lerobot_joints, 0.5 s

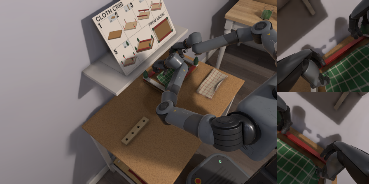R joints 79 51 -100 77 61 -27 58, 749 -175 79, 7 6 -100, 98 19 8, 38, tips 17 20 123, 26 74 124, 6 74 125, -13 40 67. L joints 58 21 -63 74 21 -73 79, 702 1 78, 9 -2 -100, -98 -21 -8, 39, tips 17 -19 124, 26 -74 125, 6 -74 124, -13 -40 67. Torso joints 644. Base. Camera -42 614 1058, 55 -32 -77, -59 -80 -9
{"right_j1.pos": 79.2, "right_j2.pos": 50.9, "right_j3.pos": -100.1, "right_j4.pos": 76.9, "right_j5.pos": 60.6, "right_j6.pos": -27.2, "right_j7.pos": 58.1, "right_grip.pos": 39, "right_thumb_x.pos": 16.7, "right_thumb_y.pos": 19.7, "right_thumb_z.pos": 123.4, "right_index_x.pos": 26.0, "right_index_y.pos": 73.8, "right_index_z.pos": 124.4, "right_middle_x.pos": 5.6, "right_middle_y.pos": 74.2, "right_middle_z.pos": 124.7, "right_ring_x.pos": -13.1, "right_ring_y.pos": 39.8, "right_ring_z.pos": 66.7, "left_j1.pos": 58.4, "left_j2.pos": 21.0, "left_j3.pos": -63.4, "left_j4.pos": 73.7, "left_j5.pos": 20.9, "left_j6.pos": -73.1, "left_j7.pos": 79.2, "left_grip.pos": 40, "left_thumb_x.pos": 16.8, "left_thumb_y.pos": -19.1, "left_thumb_z.pos": 123.7, "left_index_x.pos": 26.0, "left_index_y.pos": -74.1, "left_index_z.pos": 124.8, "left_middle_x.pos": 5.6, "left_middle_y.pos": -74.1, "left_middle_z.pos": 124.4, "left_ring_x.pos": -13.1, "left_ring_y.pos": -39.8, "left_ring_z.pos": 66.7, "t1.pos": 644.2, "forward.pos": 0.0, "left.pos": 0.0, "turn_left.pos": 0.0}

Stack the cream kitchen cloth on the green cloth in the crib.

{"right_j1.pos": 77.6, "right_j2.pos": 63.1, "right_j3.pos": -98.5, "right_j4.pos": 94.9, "right_j5.pos": 49.7, "right_j6.pos": -32.0, "right_j7.pos": 66.2, "right_grip.pos": 33, "right_thumb_x.pos": 16.7, "right_thumb_y.pos": 21.9, "right_thumb_z.pos": 123.9, "right_index_x.pos": 25.9, "right_index_y.pos": 71.5, "right_index_z.pos": 124.4, "right_middle_x.pos": 5.6, "right_middle_y.pos": 72.3, "right_middle_z.pos": 125.2, "right_ring_x.pos": -13.1, "right_ring_y.pos": 40.5, "right_ring_z.pos": 67.1, "left_j1.pos": 55.3, "left_j2.pos": 23.6, "left_j3.pos": -63.9, "left_j4.pos": 87.6, "left_j5.pos": 19.2, "left_j6.pos": -83.3, "left_j7.pos": 82.9, "left_grip.pos": 35, "left_thumb_x.pos": 16.9, "left_thumb_y.pos": -21.1, "left_thumb_z.pos": 123.5, "left_index_x.pos": 25.9, "left_index_y.pos": -71.5, "left_index_z.pos": 124.6, "left_middle_x.pos": 5.6, "left_middle_y.pos": -72.0, "left_middle_z.pos": 124.2, "left_ring_x.pos": -13.4, "left_ring_y.pos": -40.0, "left_ring_z.pos": 66.4, "t1.pos": 645.7, "forward.pos": 0.0, "left.pos": 0.0, "turn_left.pos": 0.0}
